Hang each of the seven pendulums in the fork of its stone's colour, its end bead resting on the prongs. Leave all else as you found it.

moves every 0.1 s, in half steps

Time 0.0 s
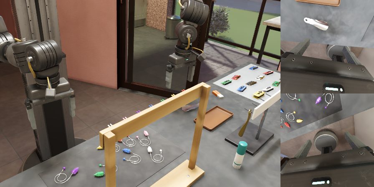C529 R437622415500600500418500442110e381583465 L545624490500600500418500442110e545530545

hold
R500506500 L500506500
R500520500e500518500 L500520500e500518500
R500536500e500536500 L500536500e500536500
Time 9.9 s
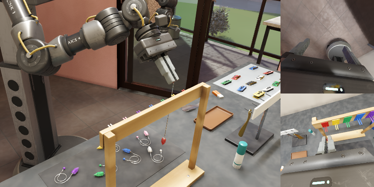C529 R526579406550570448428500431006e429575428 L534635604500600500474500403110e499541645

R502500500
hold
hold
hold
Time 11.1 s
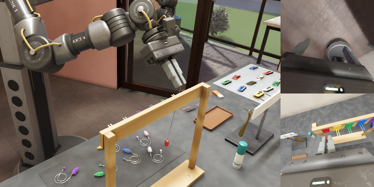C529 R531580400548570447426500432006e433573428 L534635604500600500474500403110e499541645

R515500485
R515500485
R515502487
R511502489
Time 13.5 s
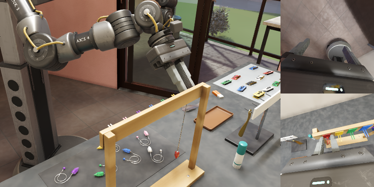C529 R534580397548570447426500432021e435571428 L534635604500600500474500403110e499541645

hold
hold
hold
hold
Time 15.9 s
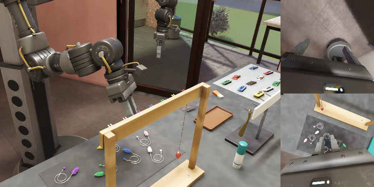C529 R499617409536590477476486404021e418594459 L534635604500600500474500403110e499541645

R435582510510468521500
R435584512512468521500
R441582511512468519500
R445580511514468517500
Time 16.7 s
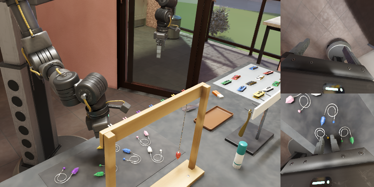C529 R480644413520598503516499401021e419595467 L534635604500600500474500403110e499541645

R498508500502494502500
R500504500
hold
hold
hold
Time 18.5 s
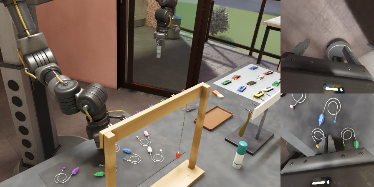C529 R480652412520598503518500402007e415595462 L534635604500600500474500403110e499541645

hold
hold
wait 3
Re501500506
Re501502514
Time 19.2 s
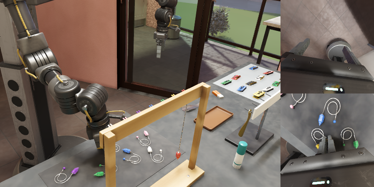C529 R480652412520598504518500402006e416595463 L534635604500600500474500403110e499541645

R500500500e504502518
Re501502516
hold
Re503500512
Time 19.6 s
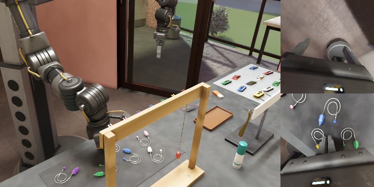C529 R480652412520598504518500402006e416596466 L534635604500600500474500403110e499541645

R500492500
R500478502500502500500
R496456502496506496500
R493436509491510493500
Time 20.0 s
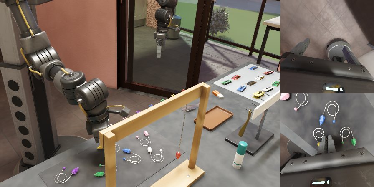C529 R480646412522598501516498401006e416596468 L534635604500600500474500403110e499541645

R485414515487516487500
R482400520484520483500
R480392520482524480500
R482390520482524478500e448514523
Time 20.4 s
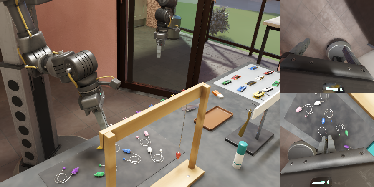C529 R477626416532594486500485401006e409598476 L534635604500600500474500403110e499541645

R484392518484524477500e449512509
R485392513486524475500e451508492
R491392507486524475500e458504476
R496390502486522473500e467502463
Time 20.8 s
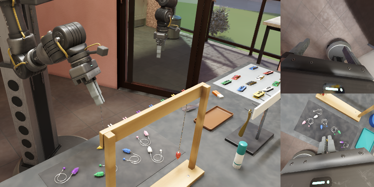C529 R474604419544585470481477405006e399600475 L534635604500600500474500403110e499540645

R506392497486522473500e481500449
R513396493488522473500e497496444
R529410485492522475500e515490438
R542426478496520476500e531486439
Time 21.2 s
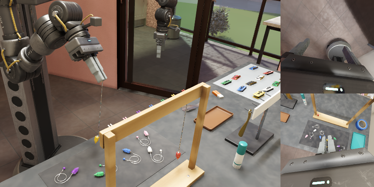C529 R478585417552574457462475411006e398599464 L534635604500600500474500403110e499540645

R560454471500520482500e543482438
R571476465505520486500e550478435
R585490460509520487500e554470429
R593496457511520489500e553462425
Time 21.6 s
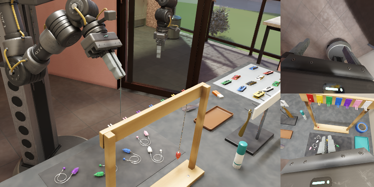C529 R493580410553570452447482417006e407595450 L534635604500600500474500403110e499541645

R596498455509520489500e555454423
R596500455509520489500e554450429
R591500458511520489500e553450437
R583500462511518489500e550452449
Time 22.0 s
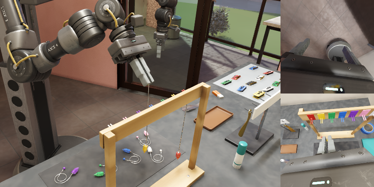C529 R511580401550570449435492424006e418585435 L534635604500600500474500403110e499540645

R567500468509518489500e541460462
R552500475507516489500
R535500483505512493500
R521500490504506496500
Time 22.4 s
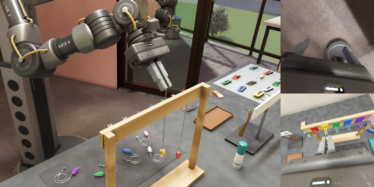C529 R521580396549570447427499431006e425577428 L534635604500600500474500403110e499541645

R510498495
R504500500
hold
R500500500
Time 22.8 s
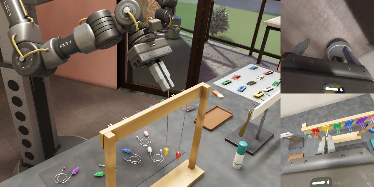C529 R522580396549570448427500432006e426577428 L534635604500600500474500403110e499541645

hold
hold
hold
hold
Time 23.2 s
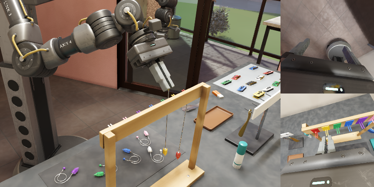C529 R522580396549570448427500431006e426577428 L534635604500600500474500403110e499541645

hold
R501500494500502500500
R505500489
R511500485
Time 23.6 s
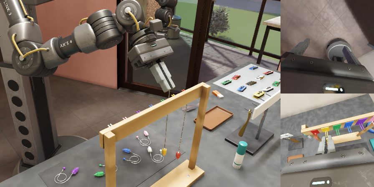C529 R523580395549570447427500432006e426576427 L534635604500600500474500403110e499541645

R513500485
R515500485
R515498485
R513500487
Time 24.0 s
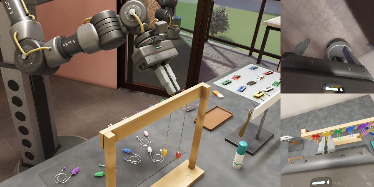C529 R526580391549570447427500432006e428574427 L534635604500600500474500403110e499541645

R511502489
R507504493
hold
R500502500
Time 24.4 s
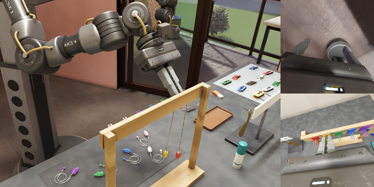C529 R527580390549570447427500432006e429573426 L534635604500600500474500403110e499541645

hold
hold
hold
hold
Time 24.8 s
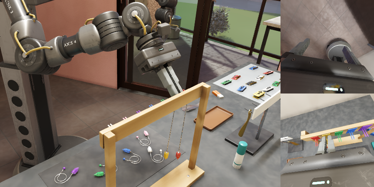C529 R527580390549570447427500432006e429573426 L534635604500600500474500403110e499541645

R500500500500500500515
hold
hold
hold
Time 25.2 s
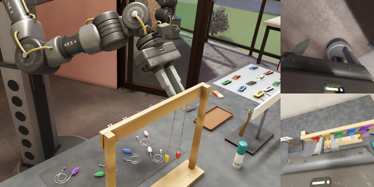C529 R527581390549570447427500432021e429573426 L534635604500600500474500403110e499541645

hold
hold
hold
hold
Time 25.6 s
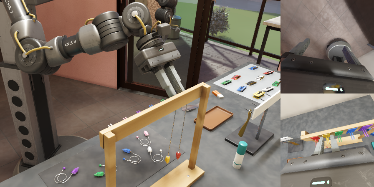C529 R527581390549570447427500432021e429573426 L534635604500600500474500403110e499541645

hold
hold
R493498509
R484496518
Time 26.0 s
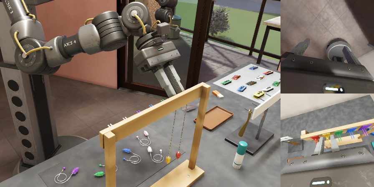C529 R526580391549570447427500432021e429574426 L534635604500600500474500403110e499541645

R472496529
R465498535498498502500
R463510530499492506500
R465522517499486512500
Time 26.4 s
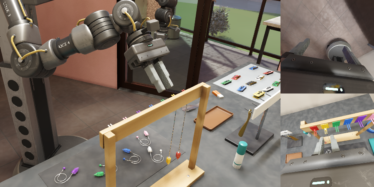C529 R519581397549570448429498430021e425578428 L534635604500600500474500403110e499541645

R463544507502482518500
R454562504504478522500
R442580501506476524500
R436588500508474525500
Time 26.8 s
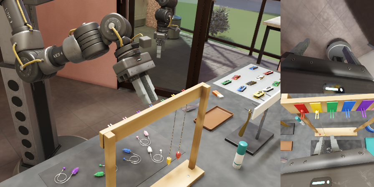C529 R510594398545579458442490419021e421586440 L534635604500600500474500403110e499541645

R432594500509474527500
R432594500510474525500
R432596500510472525500
R432596502512472525500
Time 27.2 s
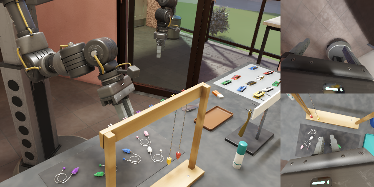C529 R496613398537588472461488409021e419592454 L534635604500600500474500403110e499541645

R432594502512472523500
R432592500514472521500
R434592500514472521500
R440588501514472521500
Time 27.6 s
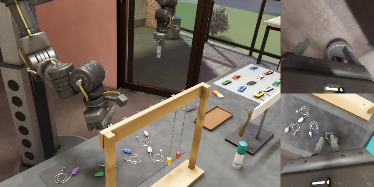C529 R483632398528595488481493402021e419594460 L534635604500600500474500403110e499541645

R452578500514474519500
R462566499513476515500
R478544500509484509500
R490526501505490506500e496496480
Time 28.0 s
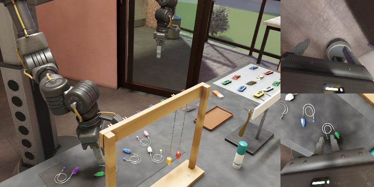C529 R476644398520598499496499400021e418593456 L534635603500600500474500403110e499541645

R496510500e499496484
R500504500
hold
R500500500
hold
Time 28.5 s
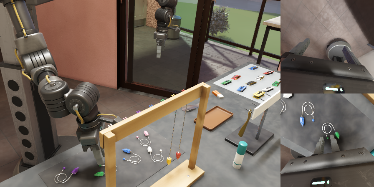C529 R476645398520598499497500400021e417593454 L534635604500600500474500403110e499541645

hold
R500510500500498500500
R500520500
R500528500
R500530500
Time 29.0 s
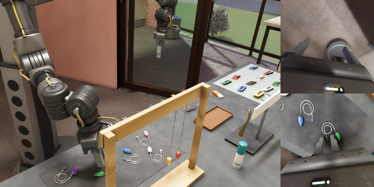C529 R476648398520598499498500400021e416593452 L534635604500600500474500403110e499541645

R500524502
R500516500
R500508500
hold
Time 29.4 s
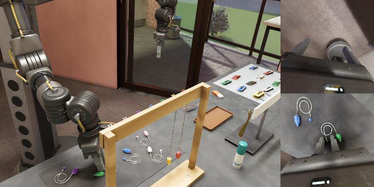C529 R476652398520598499498500400021e413593451 L534635604500600500474500403110e499541645

hold
R500500500502500500479
hold
R500500500500500500500
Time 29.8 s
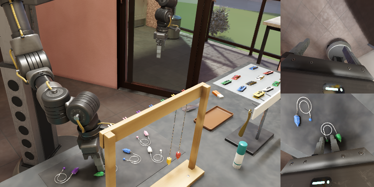C529 R476652398520598500498500400013e414593451 L534635604500600500474500403110e499541645

hold
hold
hold
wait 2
R500490500
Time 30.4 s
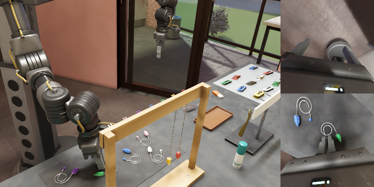C529 R476652398520598500498500400006e414593451 L534635604500600500474500403110e499541645

R500474500500502498500
R501448492495506494500
R501424484489510491500
R500402476485516485500
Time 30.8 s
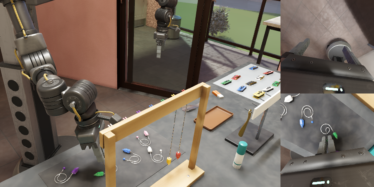C529 R476640396524597494493496400006e417593455 L534635604500600500474500403110e499541645

R497390470482522482500
R497384468482524478500
R499386468482524478500
R500384474482524476500
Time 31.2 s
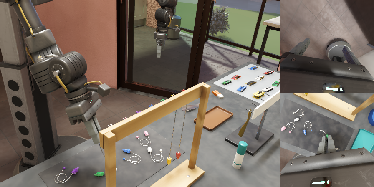C529 R476618390536590478476486404006e424592463 L534635604500600500474500403110e499541645

R500384480482524476500
R501382490482522474500
R504386496484522473500
R514390499485522471500
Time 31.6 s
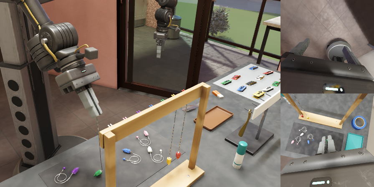C529 R477594388547579461458481411006e433589470 L534635604500600500474500403110e499541645

R528400497488522473500
R546422498494520478500
R564446498500520482500
R586472498505518486500
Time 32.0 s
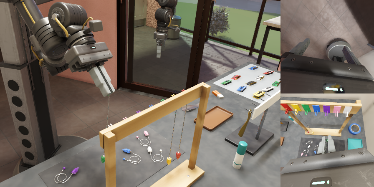C529 R486580388551571451443485419006e430590463 L534635604500600500474500403110e499541645

R600492501507518487500
R605502503509518489500
R599504503511516489500
R583502503511516489500
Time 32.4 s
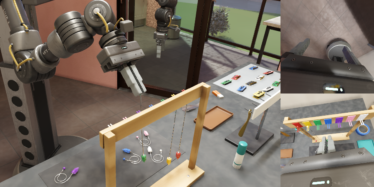C529 R506580389550570449432494427006e420585438 L534635603500600500474500403110e499541645

R567500504509516489500
R544500502505512493500
R526500500504506496500
hold
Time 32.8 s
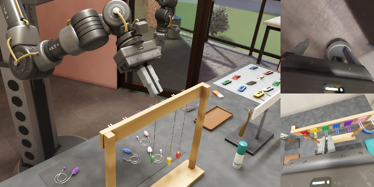C529 R514580389549570448427500432006e423579429 L534635604500600500474500403110e499541645

R504500500
hold
R502500500
hold
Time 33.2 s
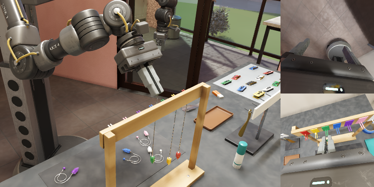C529 R515580389549570448427500432006e423579429 L534635604500600500474500403110e499541645

hold
hold
hold
R502498496
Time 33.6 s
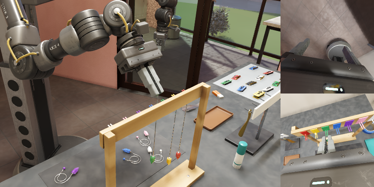C529 R515580389549570448427500432006e423579429 L534635604500600500474500403110e499541645

R505498491
R511498487
R513500485
R514500483
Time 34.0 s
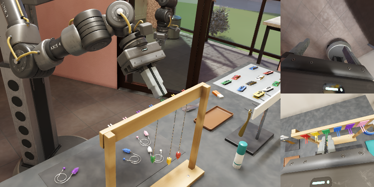C529 R517580386549570448427500432006e424577427 L534635604500600500474500403110e499541645

R514500483
R513500487
R509502491
R506504495
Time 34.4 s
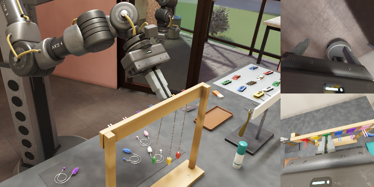C529 R519580384549570448427500432006e425575425 L534635604500600500474500403110e499541645

R504502498
hold
R500500500
hold
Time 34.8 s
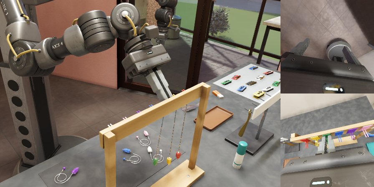C529 R520580384549570448427500432006e425575424 L534635604500600500474500403110e499541645

hold
hold
R500500500500500500515
hold
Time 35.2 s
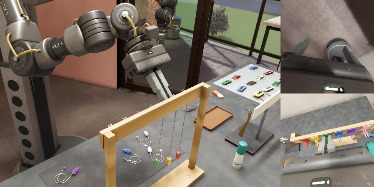C529 R520580384549570448427500432013e425575424 L534635604500600500474500403110e499541645

hold
hold
hold
hold
